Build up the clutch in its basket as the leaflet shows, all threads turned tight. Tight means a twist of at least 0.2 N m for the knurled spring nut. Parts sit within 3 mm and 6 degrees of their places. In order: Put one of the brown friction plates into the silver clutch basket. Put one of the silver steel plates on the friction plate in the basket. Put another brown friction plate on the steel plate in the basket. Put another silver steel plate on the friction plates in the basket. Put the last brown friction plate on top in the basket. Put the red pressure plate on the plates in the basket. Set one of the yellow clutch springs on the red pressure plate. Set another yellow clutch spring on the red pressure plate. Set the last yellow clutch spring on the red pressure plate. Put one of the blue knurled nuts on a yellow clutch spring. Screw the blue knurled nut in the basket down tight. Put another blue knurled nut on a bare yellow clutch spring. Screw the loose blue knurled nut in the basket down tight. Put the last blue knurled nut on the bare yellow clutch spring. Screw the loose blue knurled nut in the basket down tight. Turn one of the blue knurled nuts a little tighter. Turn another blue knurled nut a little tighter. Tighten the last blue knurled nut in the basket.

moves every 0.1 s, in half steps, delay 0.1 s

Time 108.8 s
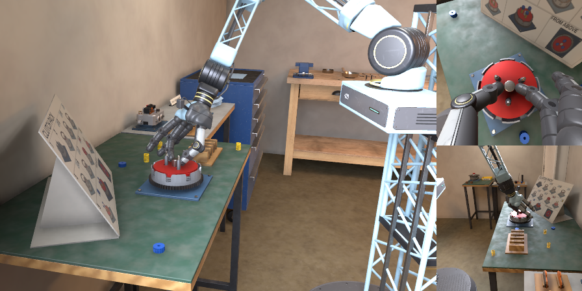C517 R471598545464583457423499564027t500474675i530599674m500525678r470607671e548450625

R503494503t500496501i500516489r500509493
R511472515t500500501i500514490m500502501
R523450528500504500500i500510492r500505496
R529436537500516497500r500506495
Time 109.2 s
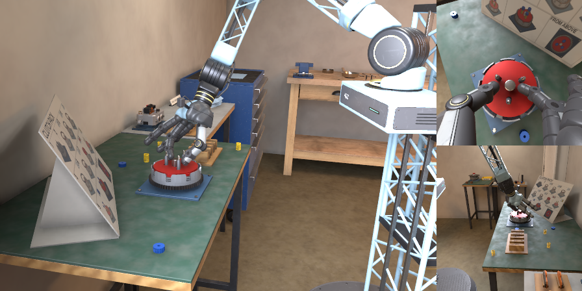C517 R472595547463583457423499564037t500468676i530621660m500529678r470614666e552443622

R525438544501528493500t500501500r500505496
R507456549502538491500r500505496e546452490
R491478549502546491500r500505496e534498533
R478502555504550493500r500505496e520542571
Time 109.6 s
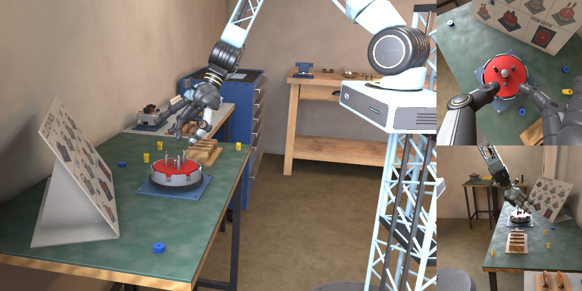C517 R476584556459585467439501579036t500469676i530624657m500529678r470619662e562434623

R465512560505550497500r500505496
R455520556506548500500
R449526557506548503500
R444534563504546504500
